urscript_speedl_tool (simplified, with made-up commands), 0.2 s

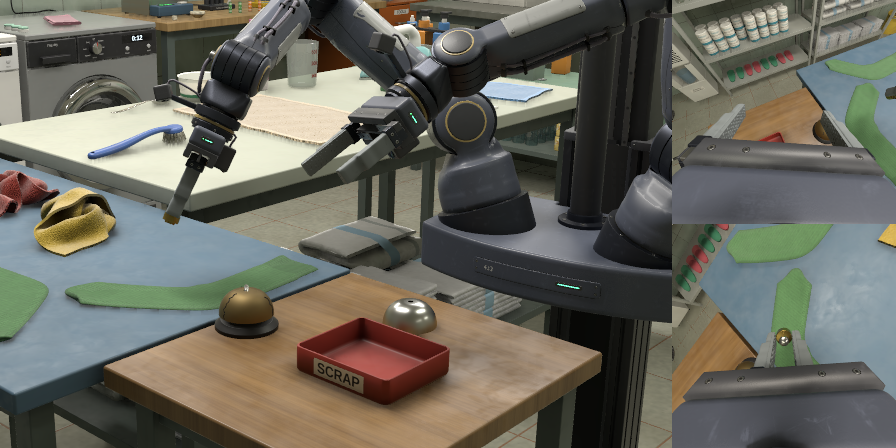R -225 450 1490, -41 87 -28, -14 24 96, 23. L -2 333 1284, -74 53 -41, -38 17 91, 110. Camera 581, 0 30 95, 100 -2 0

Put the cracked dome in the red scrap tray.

right: speedl(in_tool([0.001, 0.001, 0.001, 0.00, 0.00, 0.00]), a=5)
right: rq_move(227)
left: speedl(in_tool([-0.131, 0.158, 0.145, -0.15, -0.71, -0.19]), a=5)
left: rq_move(0)
